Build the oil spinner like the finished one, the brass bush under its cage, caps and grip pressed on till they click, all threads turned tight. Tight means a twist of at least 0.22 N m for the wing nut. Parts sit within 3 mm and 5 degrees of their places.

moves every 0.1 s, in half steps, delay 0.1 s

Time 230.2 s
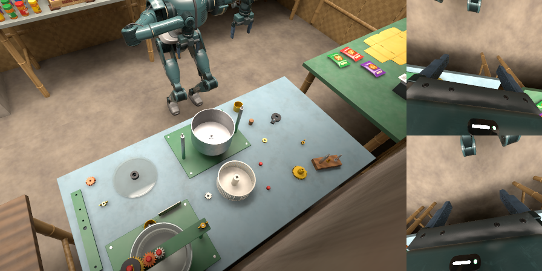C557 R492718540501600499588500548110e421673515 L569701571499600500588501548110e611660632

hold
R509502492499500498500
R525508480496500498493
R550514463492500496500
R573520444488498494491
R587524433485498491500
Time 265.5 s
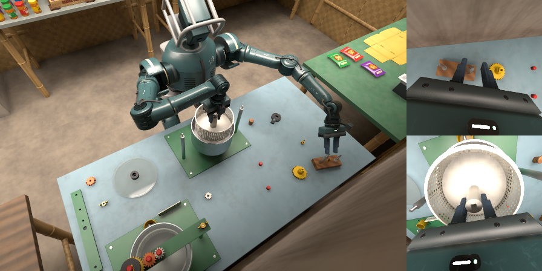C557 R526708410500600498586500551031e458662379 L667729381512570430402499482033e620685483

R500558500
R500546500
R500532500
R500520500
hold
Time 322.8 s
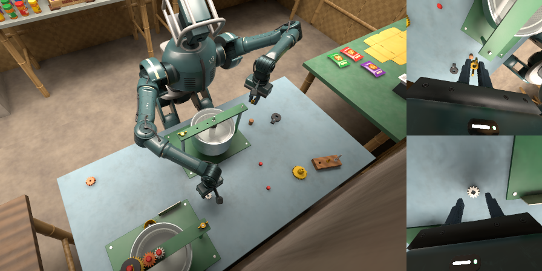C557 R521753338500600499420499440050e455685374 L568695431500600500422500562017e612647493

R500524500 L457514507
L480532503e498500494
L493532501
L497520500498502501500
L500510500
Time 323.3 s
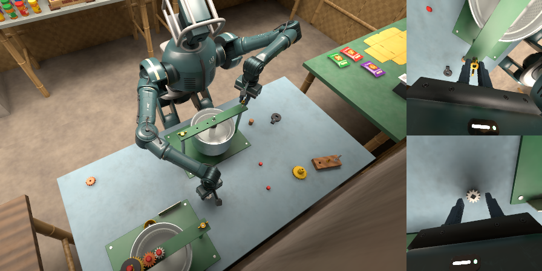C557 R521758338500600499419499441050e456688374 L560700432500600501422499562017e609644489

hold
hold
L500500500
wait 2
L500502500
L500508500
L502512499
L502510499
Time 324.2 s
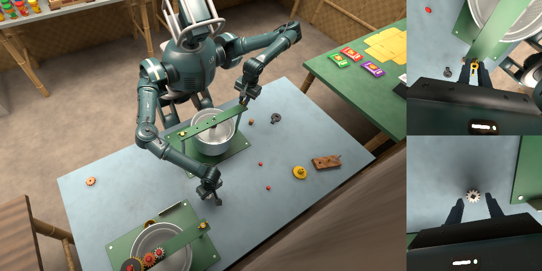C557 R521758338500600499419499441050e456688374 L560702432499600500422499563017e609645489

L500510500
L500510500
L500512500
L500512500502500499500
L500510500
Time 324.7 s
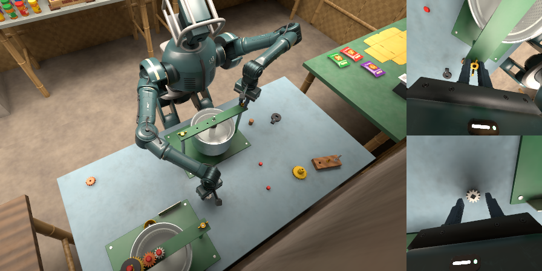C557 R521758338500600499419499441050e456688374 L560705432499600500422499563017e610647488

L500500500500500500500
hold
hold
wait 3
L500500500500544500500
L500500500500590500500
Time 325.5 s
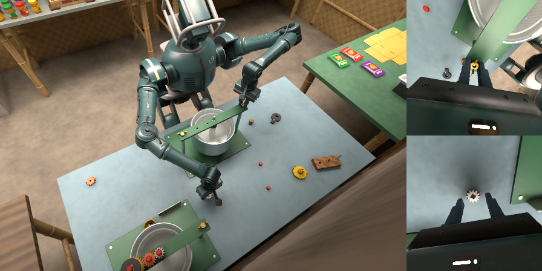C557 R521758338500600499419499441050e456688374 L560706432500600501425499566017e610647488

L500500500501606502500
L500500500501606502500e508522491
L500500500500606500500
L500500500500600500523
L498500501501560502500
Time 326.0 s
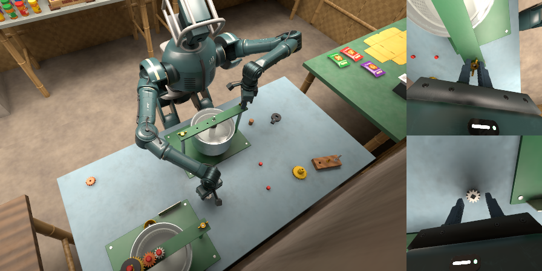C557 R521758338500600499419500441050e456688374 L560706432500600500515500599017e613654485

L498500501500520500500
hold
hold
hold
L503500497
L507490487
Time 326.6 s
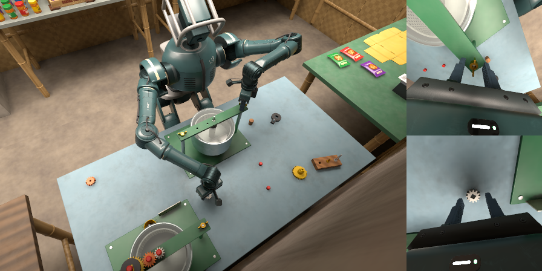C557 R521758338500600499419499441050e456688374 L560706432500600500532500595040e614656485

L514480476501498502500
L518484468500492500500
L518496465500484500500
L501500466500480500500e487490480
L482500471500480500500
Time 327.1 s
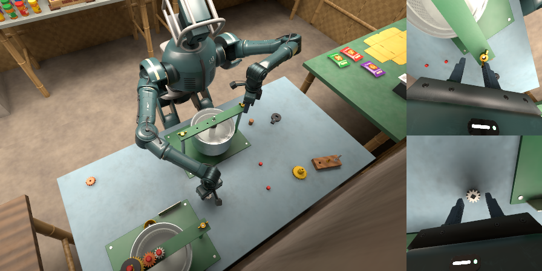C557 R521758338500600499419499441050e456688374 L563703425499600501526499596040e612656482

L467500485499482498500
L459502500497480500500
L460500514498480501500
L473500527500482500500
L495500535501482502500
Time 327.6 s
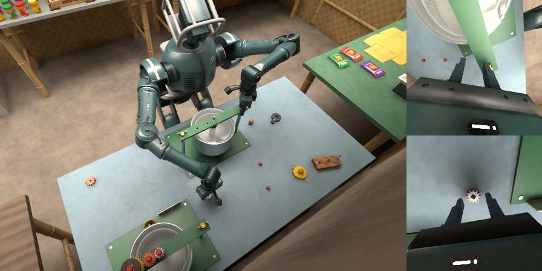C557 R521758338500600499419499441050e456688374 L556703423500600501508499600040e608652477

L516500533501480502500
L536502525501480502500
L548502515500480500500e519504539
L552502497502480499500
L540502483502480499500
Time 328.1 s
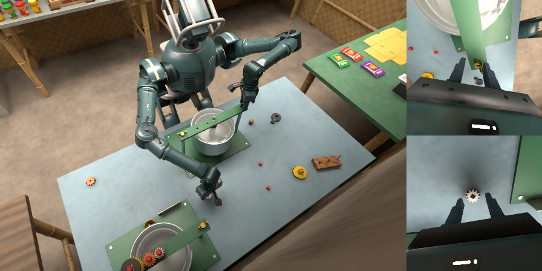C557 R521758338500600499419500441050e456688374 L561703429499600500490499599040e612652485

L519502472500482500500
L499500467499482498500
L479500471499482498500
L464500478500480500500
L459500494500480500500
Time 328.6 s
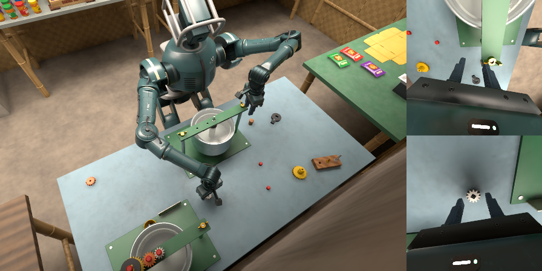C557 R521758338500600499419499441050e456688374 L565703423500600501472499596040e611652482

L462500510498482501500
L479500528498482501500
L497500538500480500500
L519500539501480502500e514494540
L540500534503482500500
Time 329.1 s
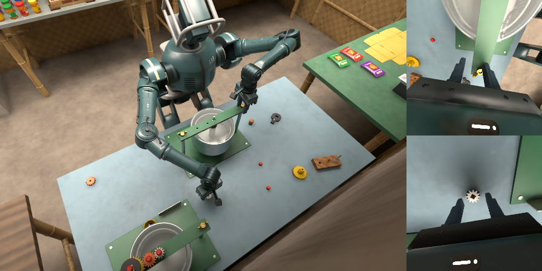C557 R521758338500600499419500441050e456688374 L558703426500600500454500589040e609649482

L549500522502482499500
L546502506502482499500
L532502485500482500500
L516502472500480500500
L497500464500480500500
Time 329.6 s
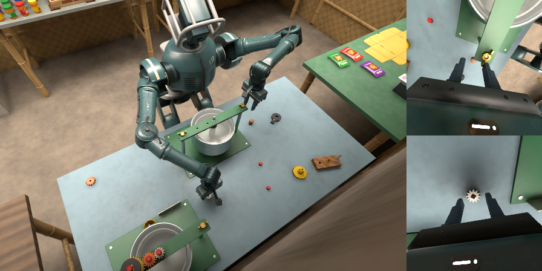C557 R521758339500600499419500441050e456688374 L568703430499600501439499579040e613651490

L480500465500482500500
L467500475499482498500
L463500489499480498500
L469500512500480500500
L479500532501482502500e498486517
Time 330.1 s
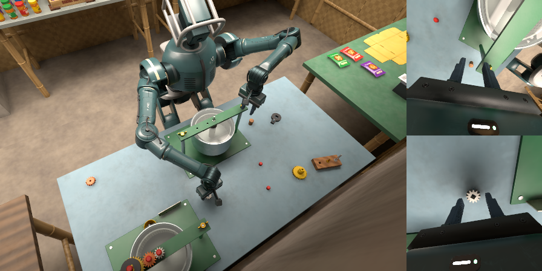C557 R521758338500600499419499441050e456688374 L563704423500600501426500567040e609648482

L497500541500482503500
L517500550500482500500
L534500542502482499500
L538502528502480499500
L535502505502480499500
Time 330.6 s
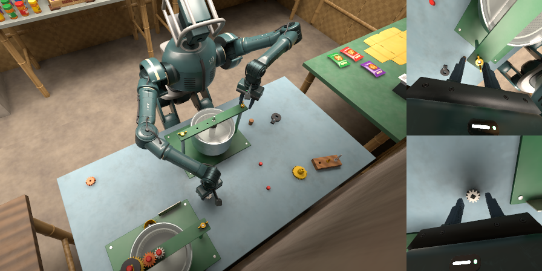C557 R521758338500600499419500441050e456688374 L564704432499600500415499552040e611647491

L530502486502482499500
L519502469502482499500
L501502460500482500500
L483500463500480500500
L472500471500480500500e478482469
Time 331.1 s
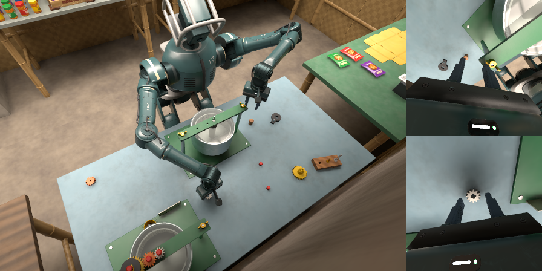C557 R521758339500600499419499441050e456688374 L570704428500600501407499536040e611648491

L467500494500482500500
L467500516498482501500
L479500535498480501500
L489500547502482499481
L491500533502490499500
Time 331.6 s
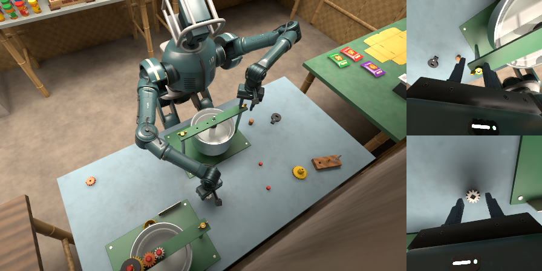C557 R521758338500600499419500441050e456688374 L562704428499600500402499518040e608644488

L488500510
hold
L497502500
hold
hold
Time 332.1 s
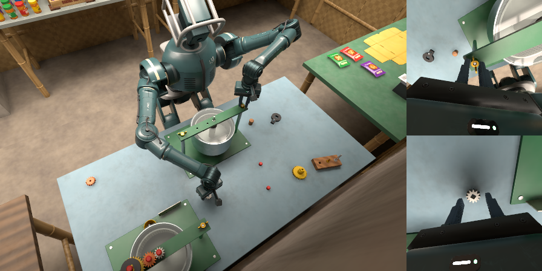C557 R521758338500600499419499441050e456688374 L560704432500600501401500513021e608643489

L500500500500530500500
L500500500500558500500
L502500499500566500500e509514495
L503500500500566500500
L503500500500556500500
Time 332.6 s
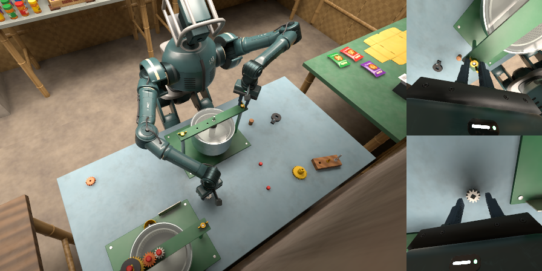C557 R521758338500600499419500441050e456688374 L560704432500600501411500546021e609645488

L503500500500542500500
L500500500500536500500
L500500500500536500500
L502500499500536500500
L502500499500536500500e502504499
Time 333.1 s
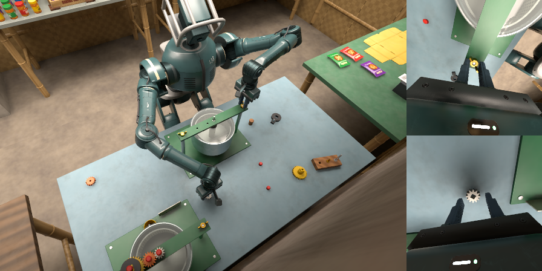C557 R521758338500600499419500441050e456688374 L560704432500600501439499579021e611649487

L502500499500536500500
L500500500500536500500
L500500500500536500500
L500500500500536500500
L500500500500536500500
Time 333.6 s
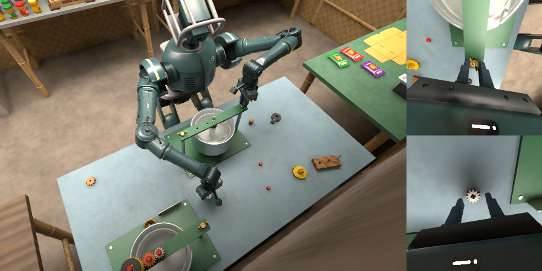C557 R521758338500600499419499441050e456688374 L560704432500600501470499595021e612651486

L500500500500536500500
L500500500500536500500
L500500500500534500500
L500500500500526500500
L500500500500518500500
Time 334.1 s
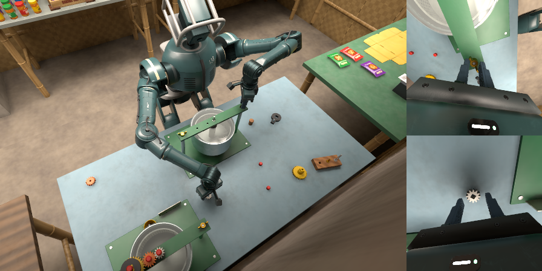C557 R521758338500600499419499441050e456688374 L560704432500600501503500600022e613654485

L500500500500496500500
hold
hold
hold
hold
L500478500500500500511
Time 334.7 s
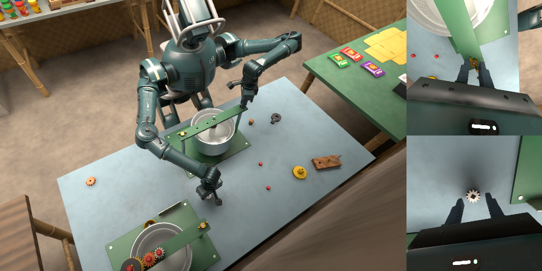C557 R521758338500600499419499441050e456688374 L560704432500600500504500600021e613654485

L504456499500498500500
L521440491498488504500
L545446482500476510500
L573484472500460516500
L588526465497450518500e527532537
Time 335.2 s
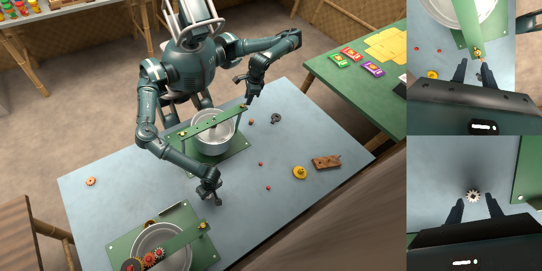C557 R521758338500600499419500441050e456688374 L565693430496600500495500600032e613652488

L597544461494448518500
L598544459494446518497
L597544461493446516500
L600544458488446514500
L600542458487446513500
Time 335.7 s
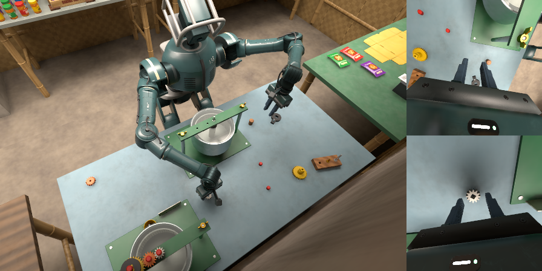C557 R521758338500600499419500441050e456688374 L591702419480597489448499585029e620663496

L600542458486446514500e509526518
L600542455484446513500
L602540454482446509500
L603542456481446508497
L604540457481446505500
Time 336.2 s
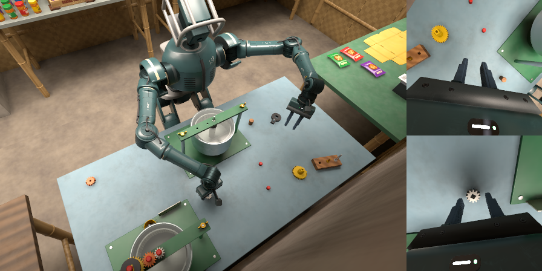C557 R521758338500600499419500441050e456688374 L619714406480592466412499548029e623671500

L603540456480446503500
L605540454478446502500
L606538456479446499500
L606538456480446498500
L604538457479448496500e492516458
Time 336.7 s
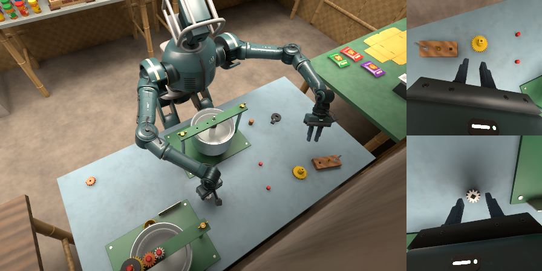C557 R521758338500600499419499441050e456688374 L649725395500583444400499498026e624679497

L603538459479448493497
L589534464484454493497
L576536470487462493500
L552542479491474495500
L527550486495486497500
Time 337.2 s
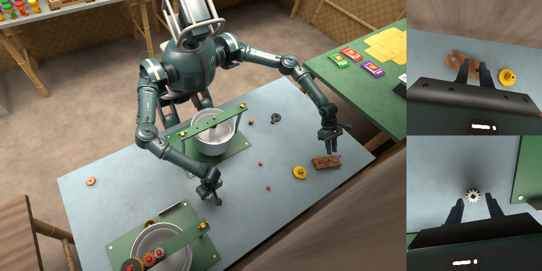C557 R521758338500600499419499441050e456688374 L675736385531572438411499454023e620686483

L511542491496494498500
L502530496499498498500
L497514497
hold
hold
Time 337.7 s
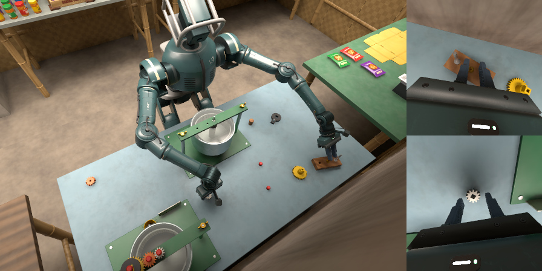C557 R521758338500600499419499441050e456688374 L679745383536570439415499448023e617692478

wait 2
L501508502
L501516504500498500497
L501522504
L501524502500500500497
L500524500
